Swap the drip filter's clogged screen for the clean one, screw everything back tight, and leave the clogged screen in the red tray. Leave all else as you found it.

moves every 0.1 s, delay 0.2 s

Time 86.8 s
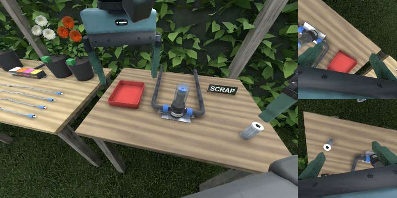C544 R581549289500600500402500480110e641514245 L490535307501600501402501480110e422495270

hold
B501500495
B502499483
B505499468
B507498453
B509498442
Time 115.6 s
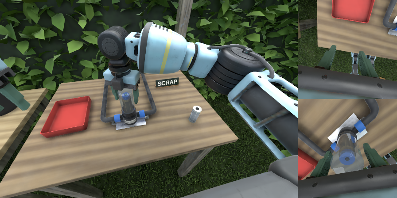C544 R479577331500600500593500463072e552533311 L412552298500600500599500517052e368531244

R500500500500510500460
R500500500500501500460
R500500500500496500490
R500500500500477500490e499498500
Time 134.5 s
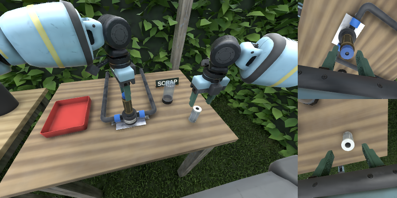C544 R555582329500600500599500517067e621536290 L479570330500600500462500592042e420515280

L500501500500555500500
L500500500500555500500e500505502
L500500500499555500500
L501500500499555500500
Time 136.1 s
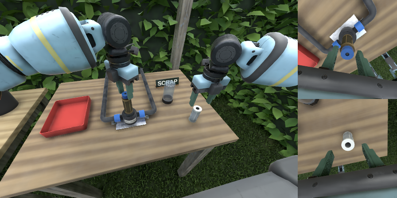C544 R555581329500600500599500517067e621536290 L479569330500600501575501434042e419525282

hold
L500500500500496500500
L500500500500476500500e500496499
L500500500500456500500
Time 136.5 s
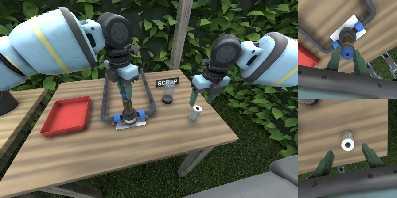C544 R555582329500600500599500517067e621536290 L479569330500600501576501434029e419525282

L500500500500447500500e501494499
L500500500500445500500
L500500500500445500500e501493499
L501500500500445500500
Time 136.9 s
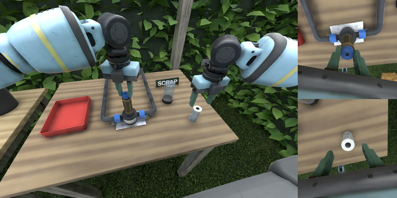C544 R555582329500600500599500517067e621536290 L479569330500600500600500494029e419523282

L501500500501445501500
L501500500500445501500e501494498
L501500500500445500500
L502500500500445500500e503492499
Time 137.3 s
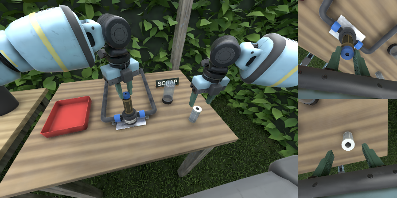C544 R555582329500600500599500517067e621536291 L479570331500600500572500570029e419521282

L502500500500445500500
L502500501500445501500e502492497
L502500501500445501500
L502500501501445501500e503490497
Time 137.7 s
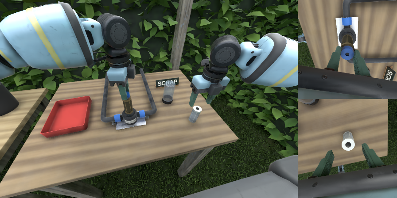C544 R555582329500600500599500517067e621536291 L479570330500600500496500600029e419518281

L502500501501445500500
L502500502501445500500
L502500502501445500500e504491498
L501500502501445501500
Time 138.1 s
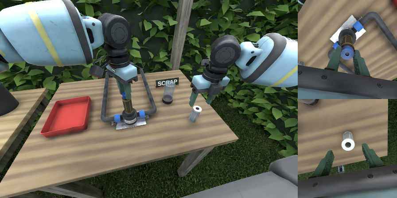C544 R555582329500600500599500517067e621536291 L479570330500600499424500564029e420514280

L501500502501445501500e505489497
L501500502501445501500
L501500502501445501500e506488496
L500500502501445501500
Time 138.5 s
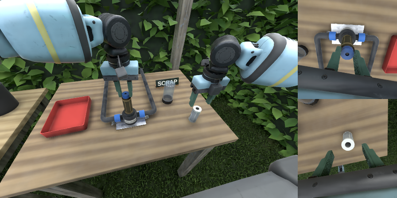C544 R555582329500600500599500517067e621536291 L479570330501600499401501487029e421510279

L500500502501444502500
L500500502500444502500e509488496
L500500502500445501500
L500500501500445501500e509487495
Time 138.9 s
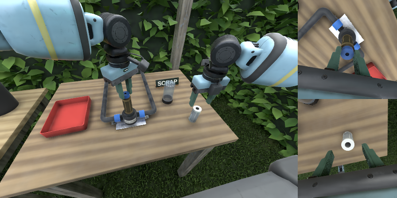C544 R555582329500600500599500517067e621536291 L479570330501600500453500412029e424505277

L499500501500445501500
L499500501500449501500
L499500501500468501500e507493497
hold
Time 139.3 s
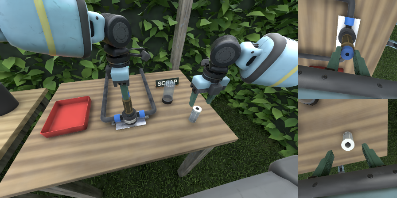C544 R555582329500600500599500517067e620536291 L479570330501600500531500405029e427500275

L500500500500498501500
hold
hold
L499500500500501500513
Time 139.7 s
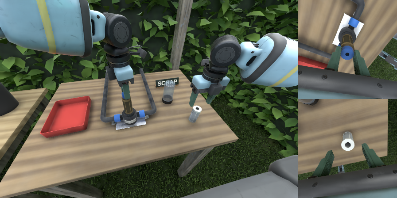C544 R555582329500600500599500517067e621536290 L479569330500600500541500409029e428499274

L499500500500504500500
L500500500500523500500
L501500500500544500500e494509504
L500501501500553500500
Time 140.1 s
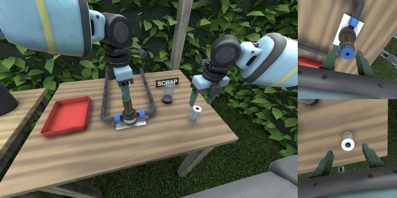C544 R555582329500600500599500517067e621536290 L479569330500600500534500406042e428499274

L500500500500554500500e493511505
L500500500500555500500
R500501500 L500500500499555500500e496510504
L500501500499555500500
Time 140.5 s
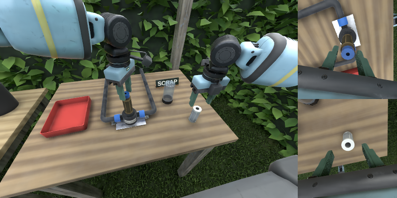C544 R555582329500600500599500517067e621536290 L479569330500600501457500410042e425504276

L500500500500555499500
L499500500500554499500e495510504
L499500500500554500500
L501500500500555500500e498508503
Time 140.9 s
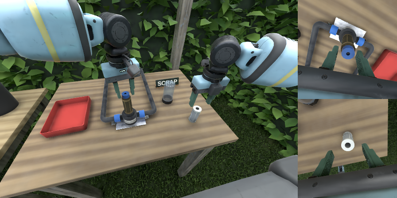C544 R555582329500600500599500517067e621536290 L479569330500600500404501471042e422509278

L501501500499551500460
L500500500500532500460
L500500500500511500462
L500500500
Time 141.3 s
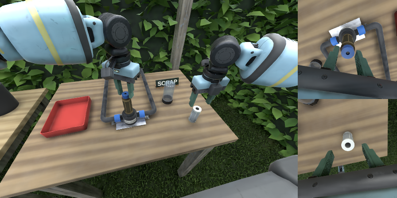C544 R555582329500600500599500517067e621536290 L479570330500600500411500545031e421513280

R500501500 L500500500500496500500
R500508500 L500500500500479500500e502494498
R500516500 L500499500500461500500
R501526500 L500499500500452500500
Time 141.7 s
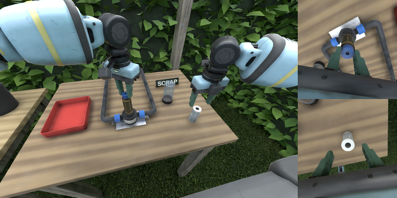C544 R555583330500600500599500517067e621536290 L479570330500600500410500543029e421514280

R501531500 L500499500500450500500e504489497
R501528500 L501498500500451501500
R501520500500500501461 L501498500500451501500
R501511500 L501498500500450501500e505489495
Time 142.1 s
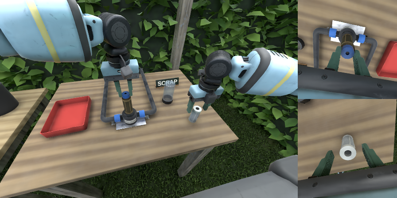C544 R555594330500600500599500517067e621541290 L479570330500600500404500473029e422510278

R500504500500500500500 L501497500500451501500
L501497500500451501500
L501499500501451500500e506488495
L501499500501451500500
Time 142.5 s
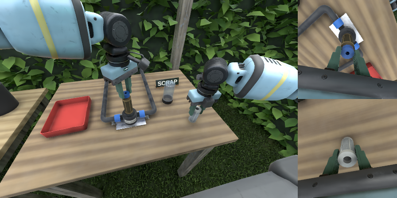C544 R556598330500600500599500517035e621543290 L479569330500600500447500415029e424505277

L502498500500452500500
R501500500500500500490 L501494500500458500500e507489495
L501488500501466500500e507486493
L500484500501481500500e504489494
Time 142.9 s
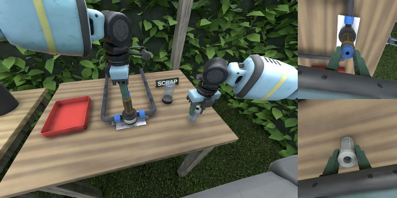C544 R556598330500600500599500517035e621543290 L479568330500600500517500401029e427501275

R500500500 L498484497
L492490491499503500500
L486497483499508500500
L479508475500511500500
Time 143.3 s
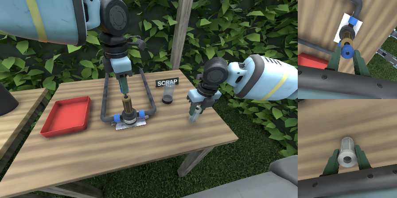C544 R556598330500600500599500517035e621543290 L478562329500600501540500408029e428496272

L474517470500512500500e459503488
L472522467500513500500e457508488
L471524466499513500500e460507485
L471523465499513500500e463507483
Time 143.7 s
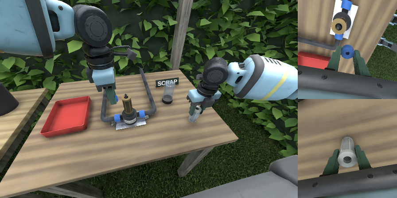C544 R556598330500600500599500517035e621543290 L467568316500600501521501402029e410496266

L472523465499512500500e460516484
L473526467500512500500e462520485
L474530469500513500500
L479534474499513500500e472524490
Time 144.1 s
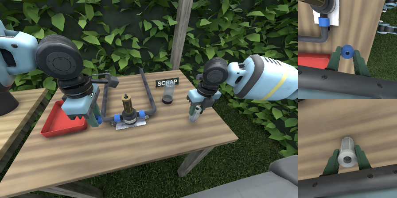C544 R556598330500600500599500517035e621543290 L456577303500600500505500400029e397500261

L484539480499512500500e478531497
L489543488500512500500
L494542493500512500500
L498535497500511500500
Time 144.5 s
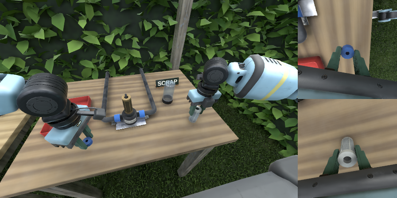C544 R556598330500600500599500517035e621542290 L447593293500600500485500401029e384510257

L500527499500510500500
L500519500500506500500
L500513500
L500506500
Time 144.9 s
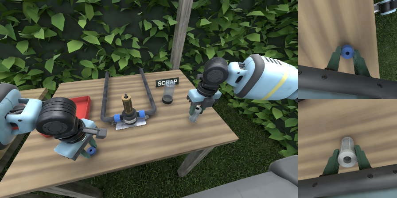C544 R556598330500600500599500517035e621543290 L446607291500600500469500405029e383519260

hold
hold
L500501500500500500523
hold
hold
